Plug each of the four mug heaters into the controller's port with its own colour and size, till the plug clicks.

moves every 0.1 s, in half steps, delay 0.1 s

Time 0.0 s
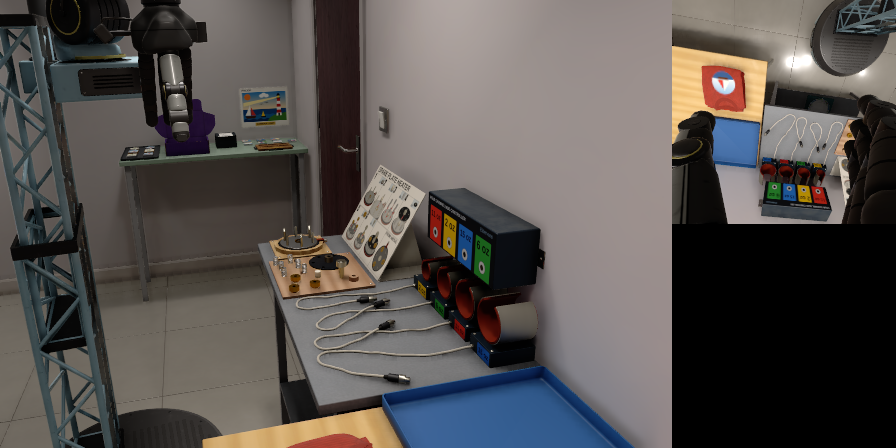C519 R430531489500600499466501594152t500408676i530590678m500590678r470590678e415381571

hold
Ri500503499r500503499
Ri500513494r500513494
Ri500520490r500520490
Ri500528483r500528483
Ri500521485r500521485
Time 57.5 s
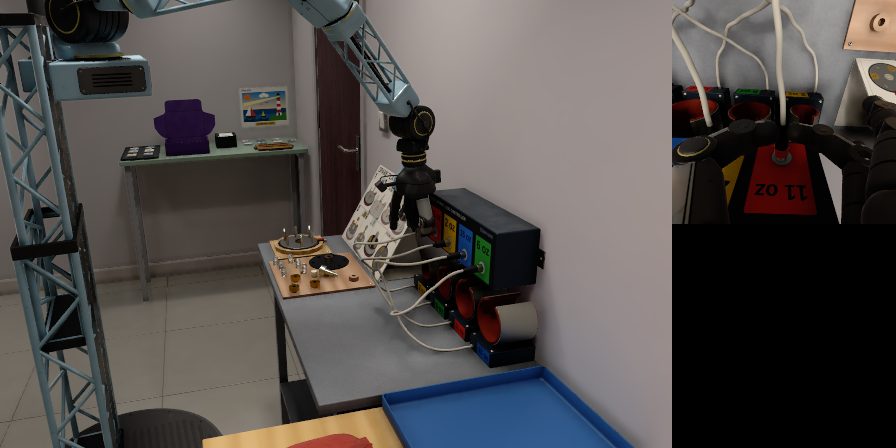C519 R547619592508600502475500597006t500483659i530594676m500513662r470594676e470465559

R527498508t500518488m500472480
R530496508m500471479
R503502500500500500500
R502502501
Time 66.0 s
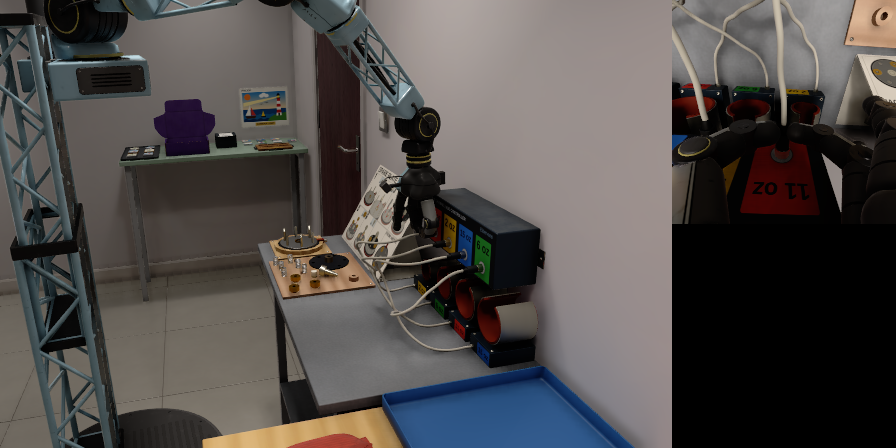C519 R549620593507600501475500597006t500484658i530595676m500513662r470595676e471468560

R504504501500500500500
hold
hold
hold
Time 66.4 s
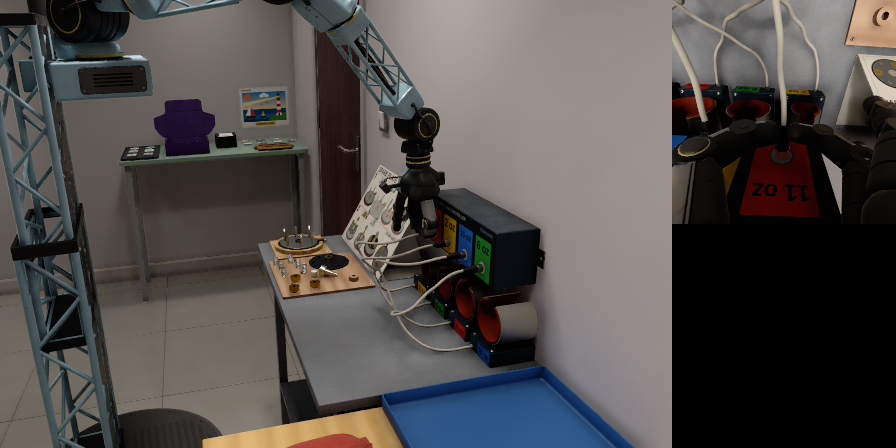C519 R549620593507600501475500597006t500484658i530595676m500513662r470595676e471467561

hold
hold
R503502502t500513493m500478487
R502502501t500504498m500493497
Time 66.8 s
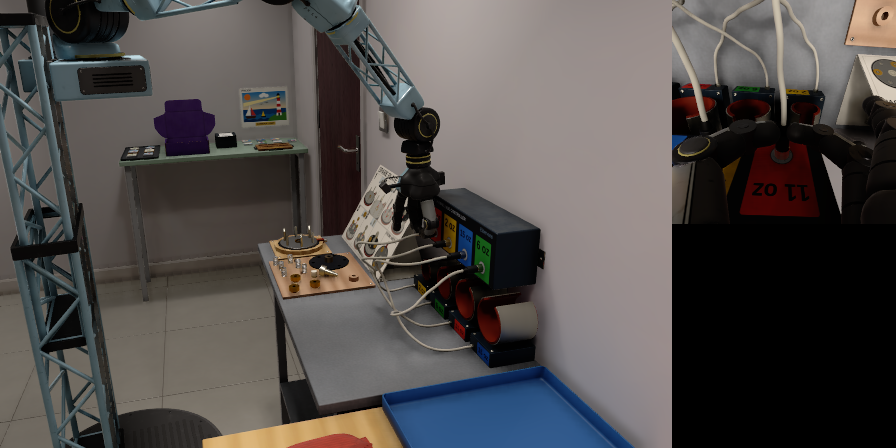C519 R549620593507600501475500597006t500484658i530595676m500513662r470595676e471467561

R500502500t500499500m500499500
R500502500m500501500
R498504499t500499500
R496502499t500499500m500501500
R491490498t500496500m500503500
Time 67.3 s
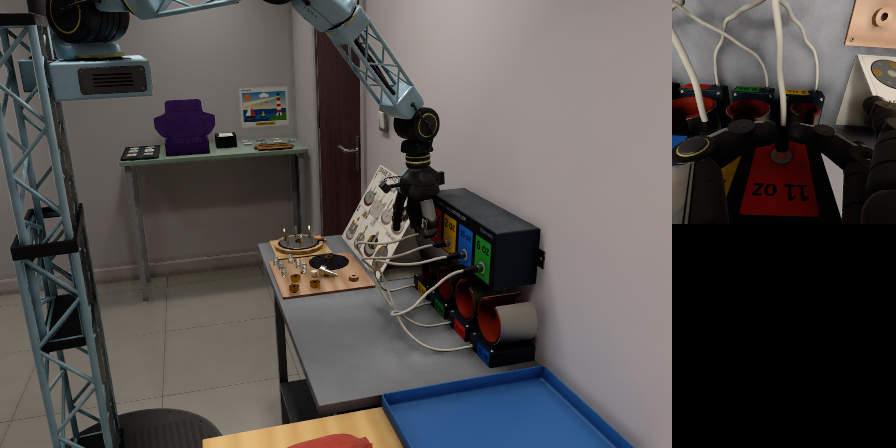C519 R549620593507600501475500597009t500482658i530595676m500514662r470595676e471467560

R481478498t500492500i500511494m500508499r500511494
R460460500t500492500i500520489m500509499r500517491
R435452503t500495500i500520488m500506499r500517490
R414454507t500499499i500517488r500515490
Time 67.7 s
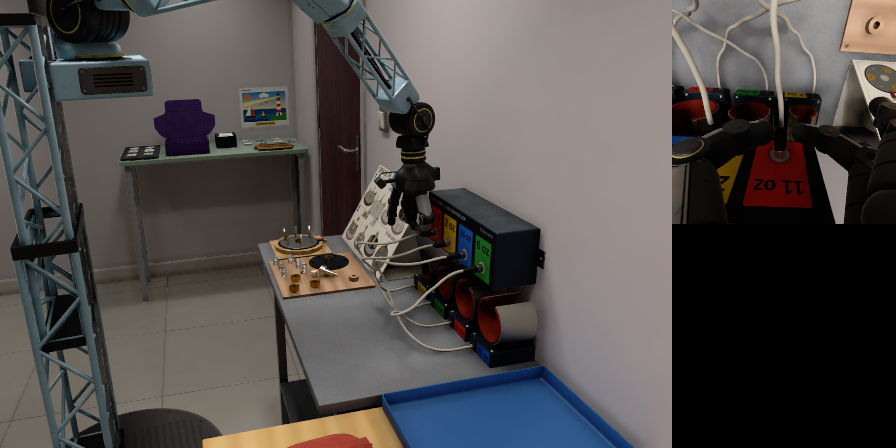C519 R544616592507600501475500597021t500476659i530605671m500520661r470604671e469460559

R400464512i500511491r500513491e476420502
R397474519i500508494r500510493
R398482528r500506495
R406496547502504501500i500502499
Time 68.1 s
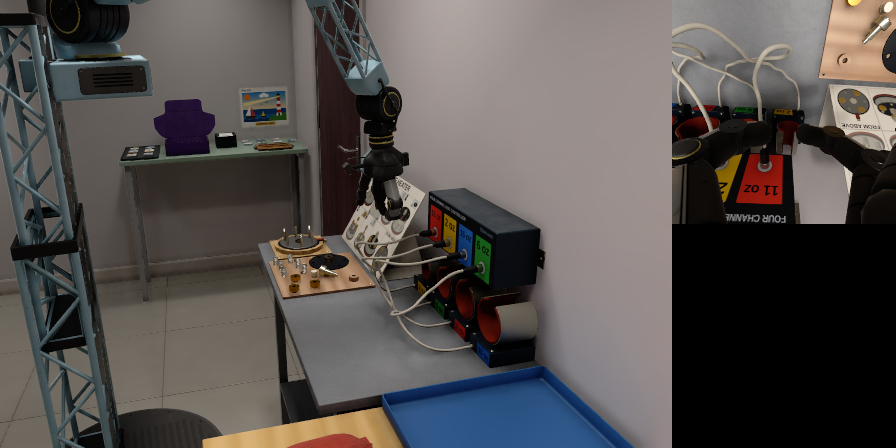C519 R525608595508600501475500597025t500475657i530622659m500523661r470622660e465442561

R417510560504510501500r500502498
R435518559504512501500e513478578
R452520549504510501500e513492568
R459518544503508500500i500501499e513494578
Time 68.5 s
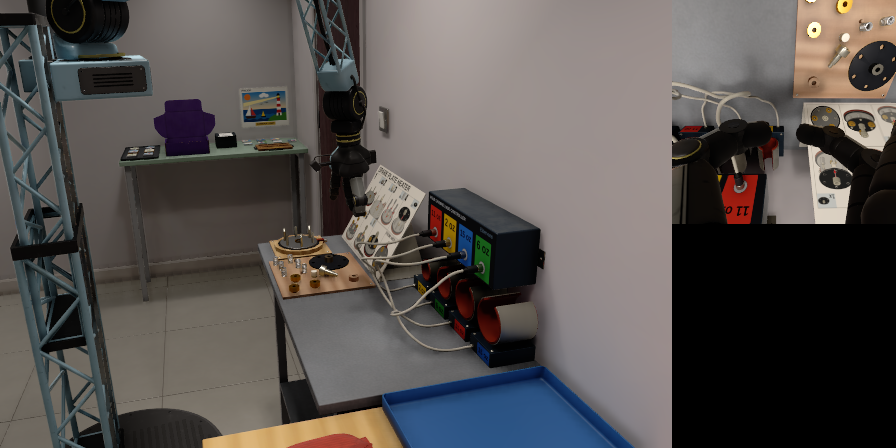C519 R507609606508600503481498598025t500475657i530624658m500523661r470624657e466433577

R461518541503508500500e513494595
R465516539503508500500e510494606
R470514532503506500500i500502498
R471512528503506500500
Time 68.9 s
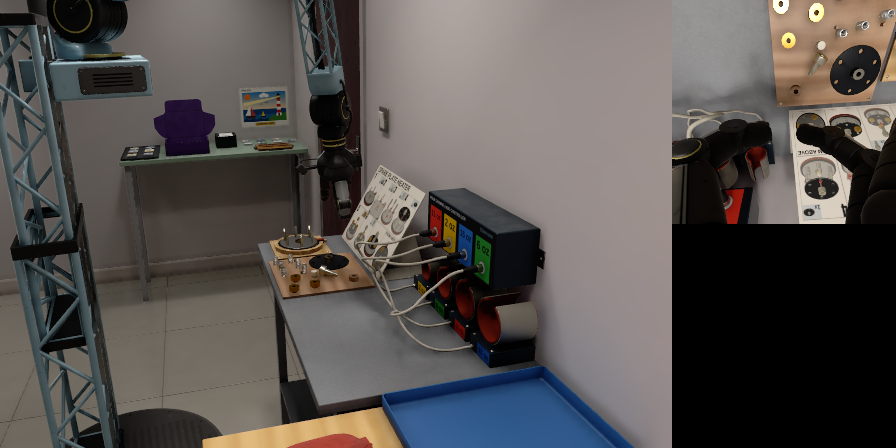C519 R499612615509599506487496599025t500475657i530623659m500523661r470624657e469431597

R472512529503506500500e497504609
R468522538503508500500e498518607
R465540546504512498500i500503497e501536607
R468556548504514495500e504554604
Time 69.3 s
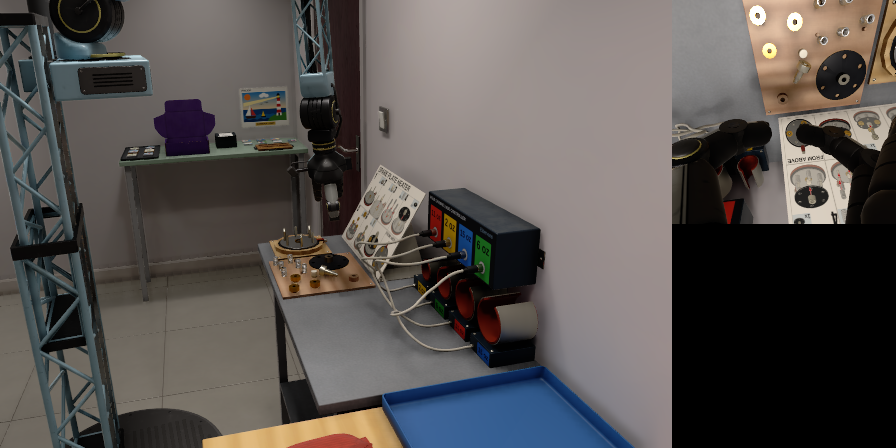C519 R493616622510599508492493599025t500475657i530623659m500523661r470624657e469433620

R478570541502510497500e507570589
R488574531502508497500e510578569
R496560522e510562540
R500538510501502498500e506540522
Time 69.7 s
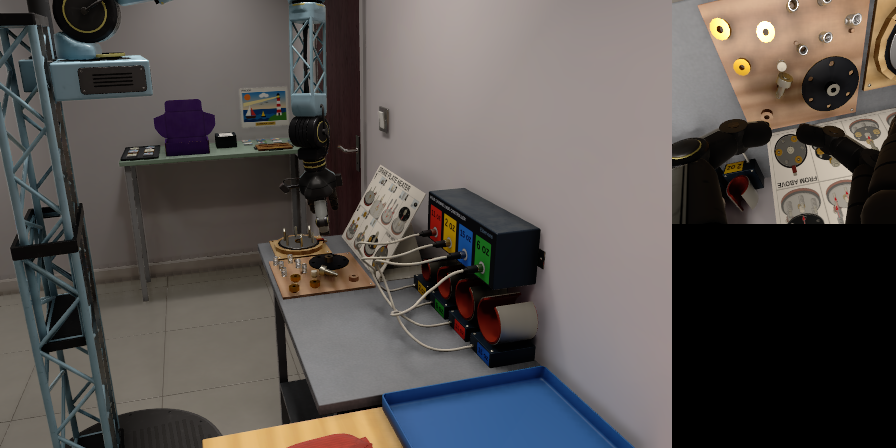C519 R488630632513599510500490600025t500475657i530622659m500523661r470625657e471447638

Re501518511
R499504502
hold
R500500500
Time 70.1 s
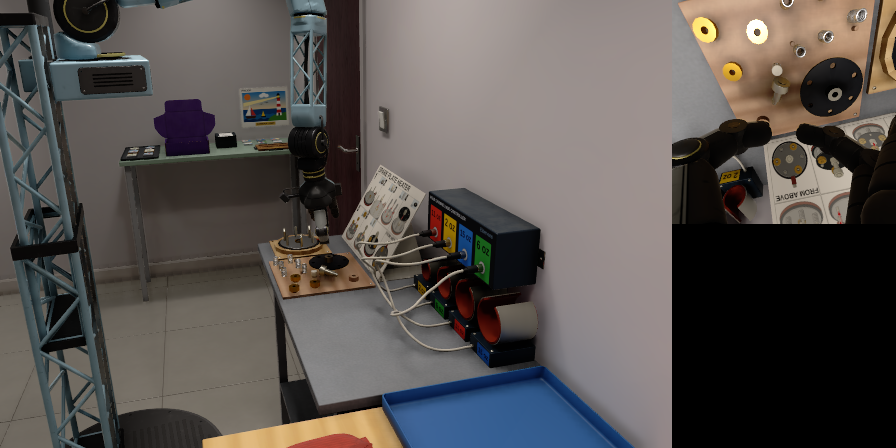C519 R488635633514599510501490599025t500475657i530622659m500523661r470625657e472452641

Rt500500501
Rt500491510m500509508
Rt500470520m500531518
Rt500450519m500550518
Rt500446509m500555508
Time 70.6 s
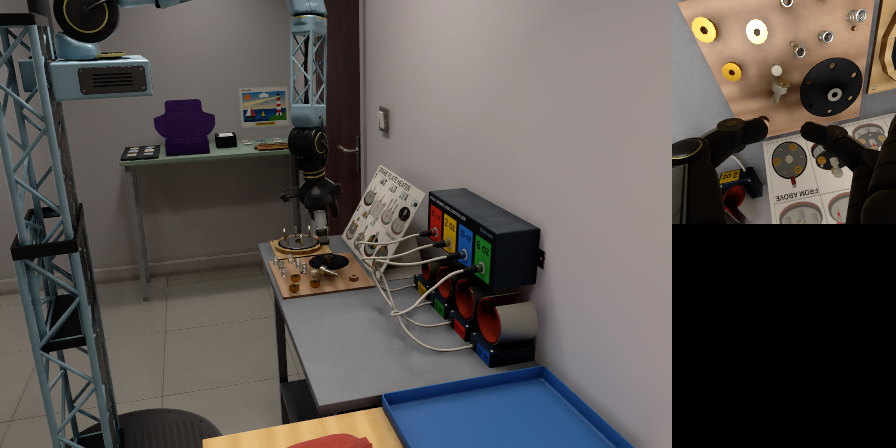C519 R488635633514599510501490599045t500465668i530622659m500534670r470625657e472452641

Rt500459500
Rm500519497
Rt500490497
hold
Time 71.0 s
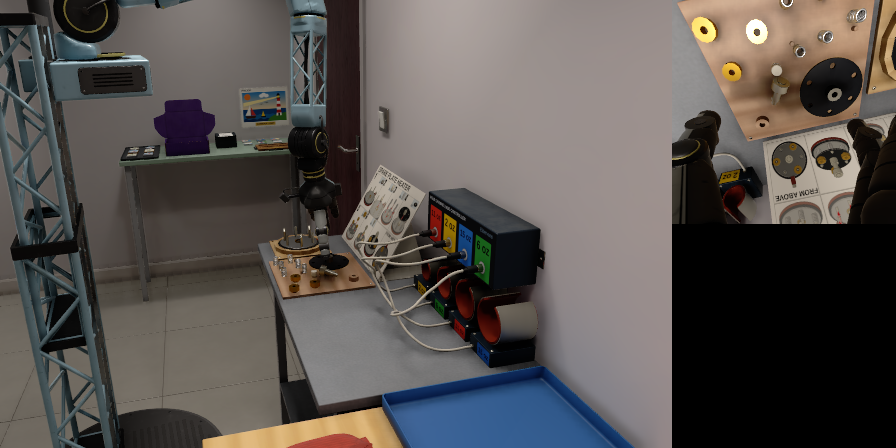C519 R488635633514599510501490599152t500411677i530622659m500588679r470625657e472452641

Rt500500499i500502498m500498500
R498500499t500504500m500494500
R497502500t500507500m500491500
R497504500t500509500m500490500
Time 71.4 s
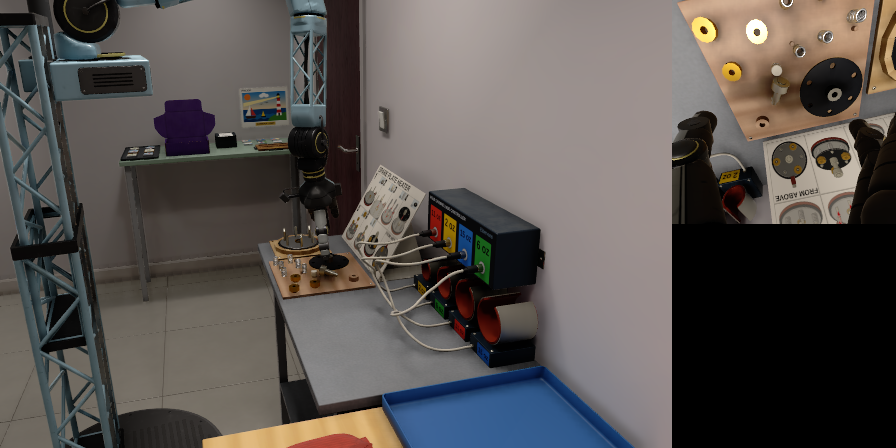C519 R488635633514599510501490599152t500410676i530622660m500587678r470625657e472452641

R496504499t500510499m500490499
R493506500500502497500t500509499m500490499
R492508501t500507500m500490500
R492508501500504497500t500507500m500490500
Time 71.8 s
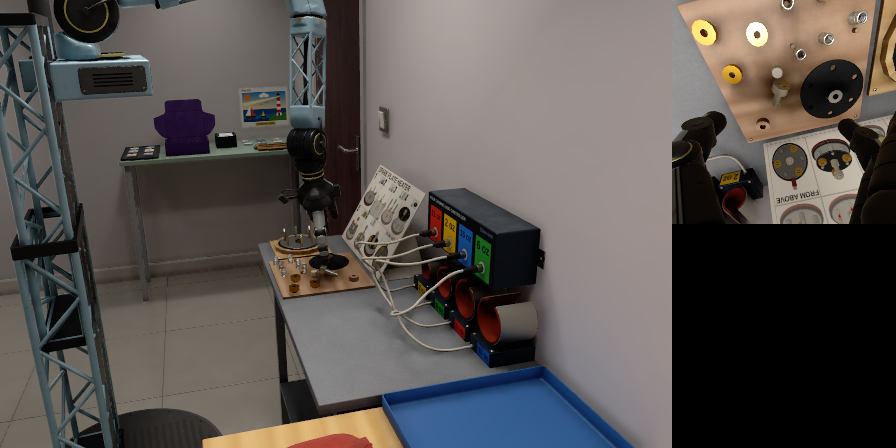C519 R487636633514598510502489599128t500422676i530621660m500573678r470625657e471454643

R493508500501504496500t500507500m500489500
R490508500499504494500t500507500m500489500
R490508500499504494500t500508499m500489500
R490508500499504494500t500508499m500489500
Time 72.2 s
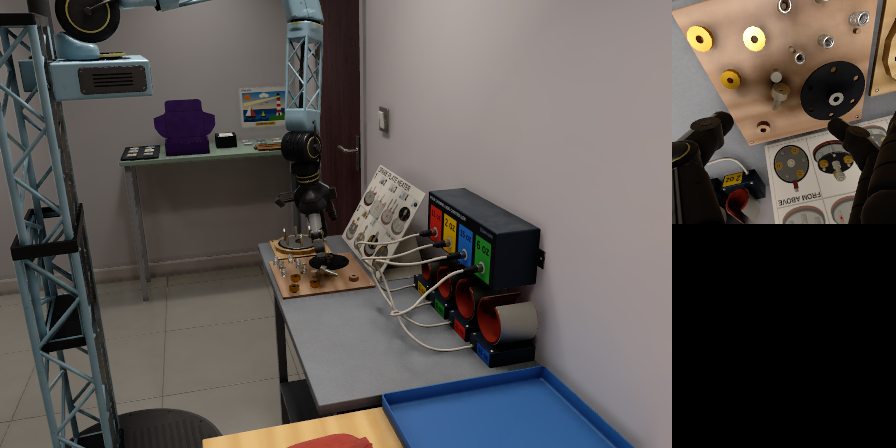C519 R486637633517598510503489599110t500429676i530621660m500562678r470625657e470457649

R490510500499506492500t500508500m500488500
R490510500499506492500t500509500m500488500
R488510503499506492500t500509500m500488500
R489510501499506492500t500510500m500489500
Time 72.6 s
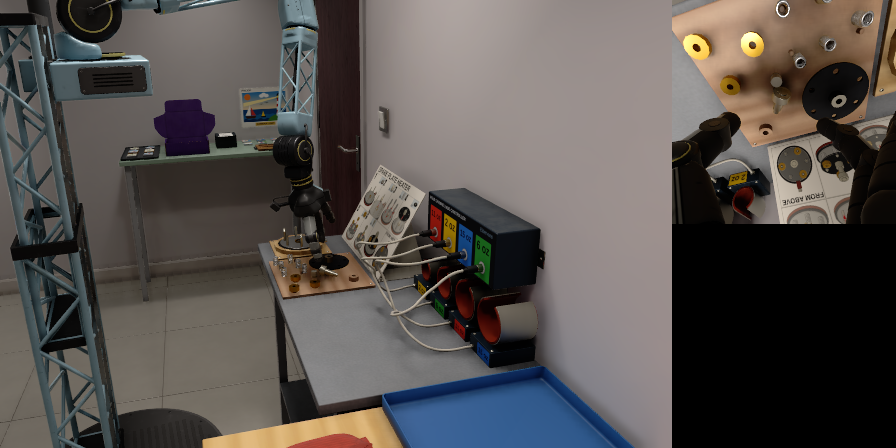C519 R484640633523597509507489599085t500438676i530621660m500547678r470625657e468461658

R488512499499506492500t500509500m500489500
R490512500499506492500t500509500m500495500
R489512501499506492500t500510500m500496500
R490514500499508492500t500511500m500498500
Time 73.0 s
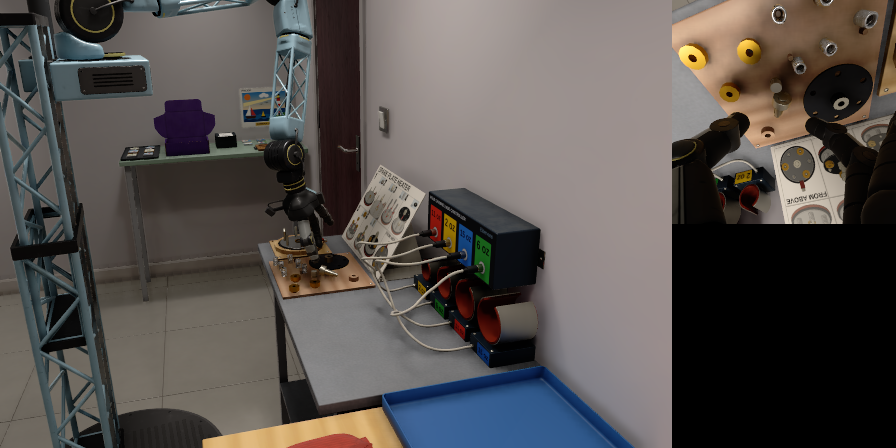C519 R482642634529596507511489599062t500449676i530621660m500535678r470625657e464466666

R493514500499508492500t500512500
R494514501499506492500t500501500m500498500
R494514501499506492500t500507499i500501499m500487497r500497503
R497514500499506492500t500502500i500503497m500499500r500501500
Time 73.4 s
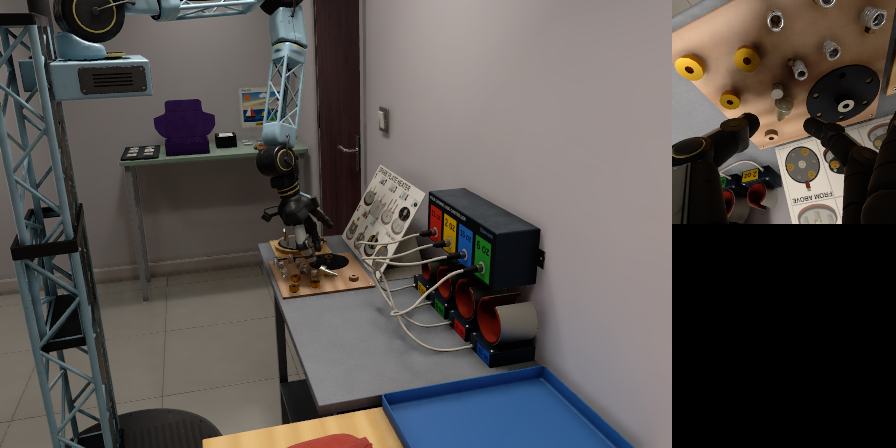C519 R480644634534594505516489598050t500459676i530621660m500533678r470625657e462472672

R500514500500504493500t500505500m500503501
R502512501500504493500t500504500i500505496r500501499
R501510498499506494500
R501512498499504494500m500501500
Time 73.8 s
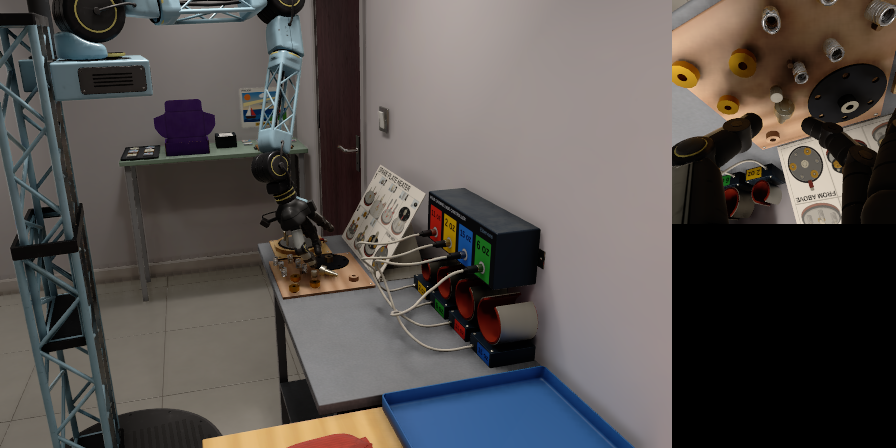C519 R480648634540592503519488597045t500463676i530621660m500532678r470624658e459478676

R503512502499504494500i500501499
R504510501
R504510501500502497500r500502498
R506508499
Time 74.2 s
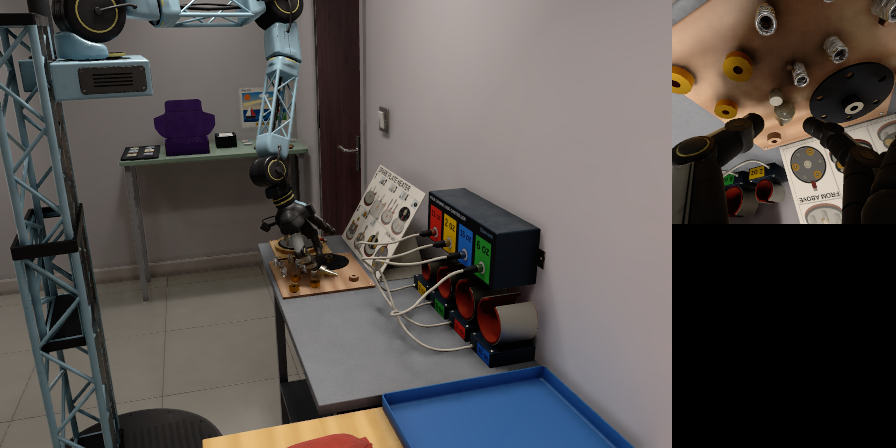C519 R481650634543590502522488597044t500465676i530625657m500532678r470623658e458482679

R503506500
R503504500
hold
hold
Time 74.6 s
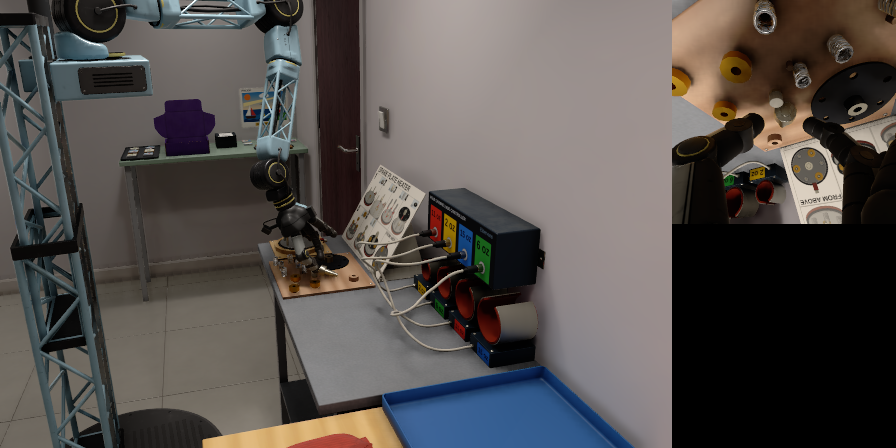C519 R482652634543590501522488597044t500465676i530625657m500532678r470623659e458484679

R500500500
R502502501
R504506501
R504508501497502500500
R504508501
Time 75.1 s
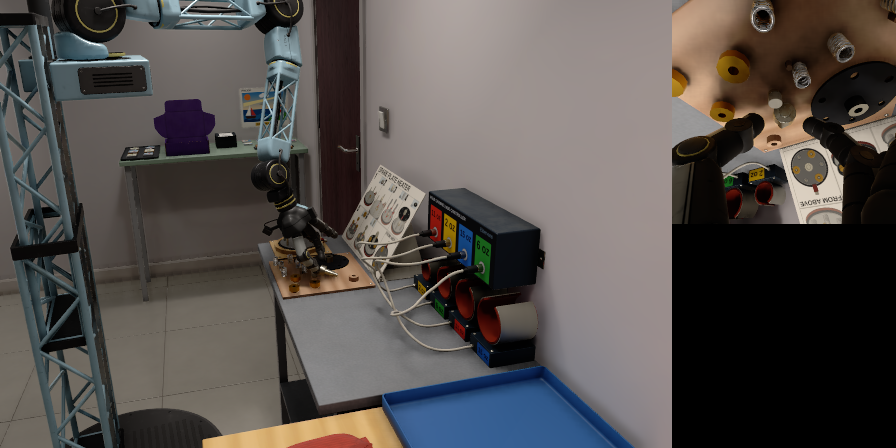C519 R482652634543590501522488597044t500465676i530625657m500532678r470623659e458484679

R505508504
R504508501497500500500
R504508501497502500500
R504508501497502500500
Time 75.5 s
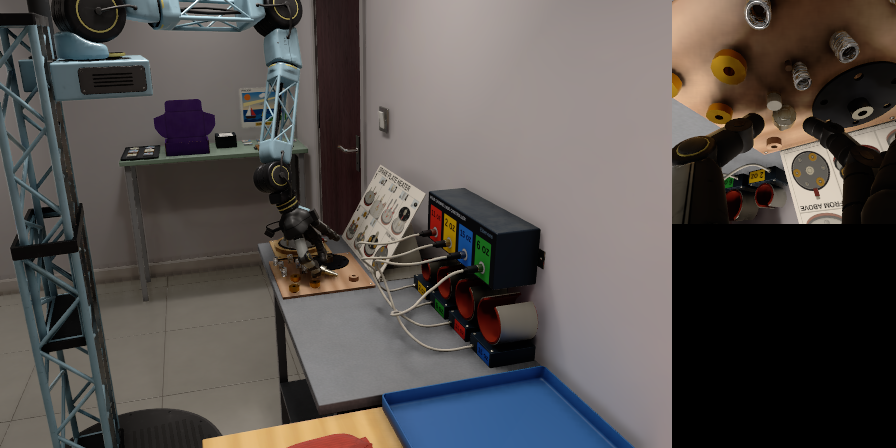C519 R483654634543590499523490597044t500465676i530625657m500532678r470623659e457486680

R504508501
R504508501m500499500r500502498
R504510501t500503500m500497500
R504510501i500499501m500494499r500501499
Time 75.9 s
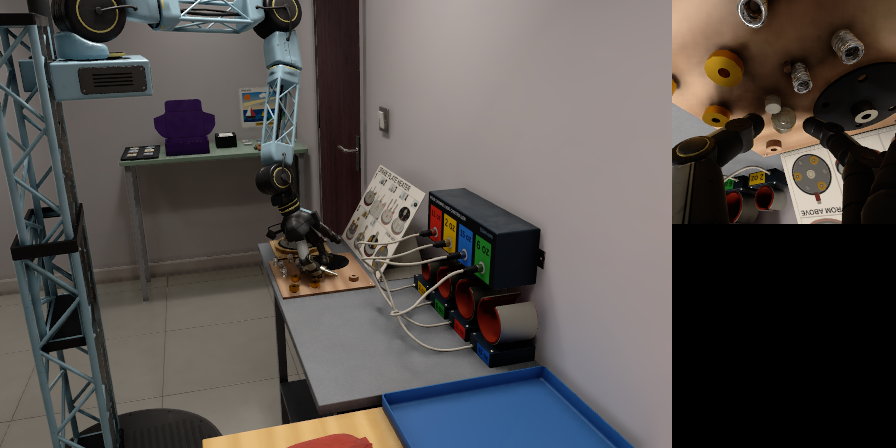C519 R484656635543590498524491597044t500465676i530625657m500532678r470622659e456487681

R503508500t500501500i500500499m500498500r500503498
R503508500t500501500i500500499m500497500
R502506501t500501500i500501499m500501500
R500500500
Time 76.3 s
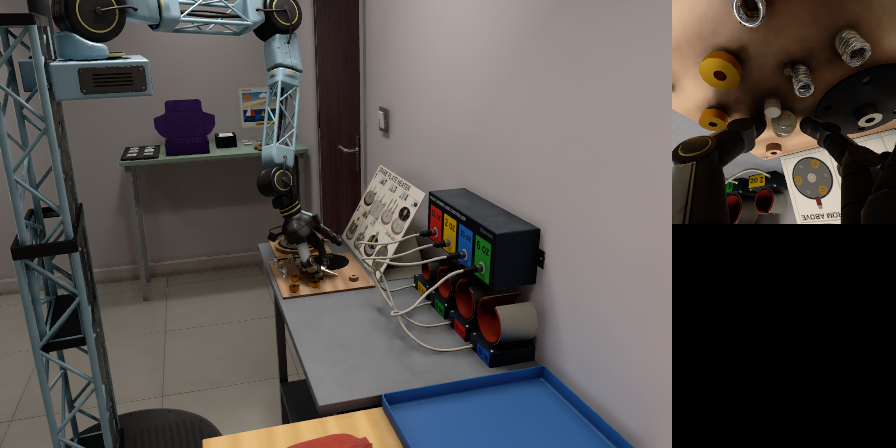C519 R485658635543590498524491597037t500468675i530624657m500528678r470624658e456489681

hold
hold
hold
hold
hold
